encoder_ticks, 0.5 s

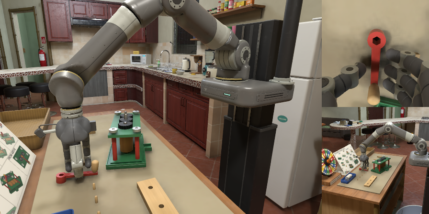R joints -8 58 -12 78 0 54 73, 712 9 49, 0 0 -100, -10 -99 0, 31, tips 0 -29 176, 30 26 178, 0 26 178, -30 26 178. Torso joints 853. Base. Camera 754 646 412, -46 -85 -26, -88 47 0
1952,2706,1909,2933,2052,2659,2881,31,0,-29,176,30,26,178,0,26,178,-30,26,178,853,0,0,2048

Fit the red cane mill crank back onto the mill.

1952,2718,1912,2934,2061,2640,2886,28,0,-27,177,30,24,177,0,24,177,-30,24,177,853,0,0,2048
